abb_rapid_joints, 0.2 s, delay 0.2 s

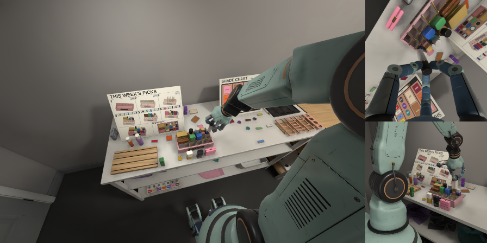R joints 15 1 129 30 26 -54, 406 -65 191, 36 9 -93, 90 23 37, 18, tips 0 -17 146, 14 8 146, -16 9 146. Torso joints 249. Base. Camera 48 191 693, 62 -16 -77, -25 -97 0
MoveAbsJ [15.1,0.7,128.5,30.1,25.7,-54.4], vmax, fine, tool0;
g_MoveTo 17.7;
Set_thumb [0.0,-16.6,145.9];
Set_index [14.1,7.7,145.9];
Set_middle [-15.7,8.6,145.6];
Set_torso [249.3];
Set_base [0.0,0.0,0.0];

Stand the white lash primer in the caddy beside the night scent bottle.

MoveAbsJ [14.1,7.2,129.6,33.7,19.7,-58.4], vmax, fine, tool0;
g_MoveTo 3.3;
Set_thumb [0.0,-8.7,142.4];
Set_index [4.1,3.7,140.9];
Set_middle [-5.7,4.6,141.6];
